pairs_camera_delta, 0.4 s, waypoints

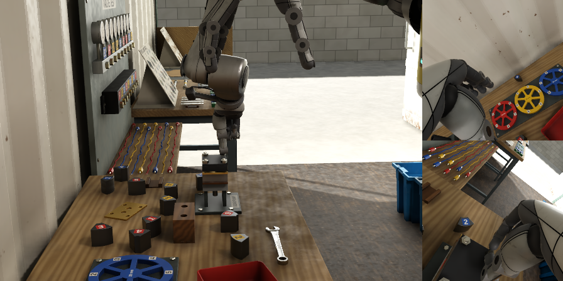R 30 28 1376, 1 97 25, 4 -25 97, 0, tips 18 39 123, 19 62 123, 7 48 74, -11 45 65. L 62 -104 726, 2 97 25, 100 -3 1, 104, tips 9 10 133, 25 -112 135, 6 -113 135, -11 -113 131. Base. Camera 1349, -2 -97 -25

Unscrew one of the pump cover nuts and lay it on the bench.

R: position x=-1 y=+2 z=+1 rotation rx=-0.8 ry=-51.8 rz=-13.3 thumb thumb_x=+1 thumb_y=+7 thumb_z=-2 index index_x=+1 index_y=-5 index_z=-1 middle middle_x=+0 middle_y=+0 middle_z=+0 ring ring_x=+0 ring_y=+0 ring_z=+0 | L: position x=-1 y=+0 z=+0 rotation rx=-0.1 ry=+0.0 rz=+0.0 | base forward=+0 left=+0 turn_left=+0.0
